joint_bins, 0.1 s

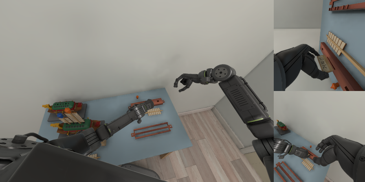R joints 47 34 -42 85 84 -69 0, 551 -101 325, -32 38 -87, 77 64 0, 22, tips 13 22 104, 20 57 106, 5 57 105, -8 33 56, -18 33 50. L joints 17 10 -43 70 -12 -25 -21, 563 54 76, 64 31 -70, -45 90 0, 39, tips 12 -3 104, 13 -72 105, 5 -38 53, -9 -36 47, -18 -35 43. Torso joints 926. Base. Head 15 52. Camera 128 17 789, 59 15 -79, 25 -97 0

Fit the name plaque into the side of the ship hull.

128 128 128 128 128 128 128 69 128 128 128 128 128 128 128 128 128 128 128 128 128 128 128 121 138 123 146 134 125 125 74 128 128 128 128 128 128 128 128 128 128 128 128 128 128 128 128 128 128 128 128 128
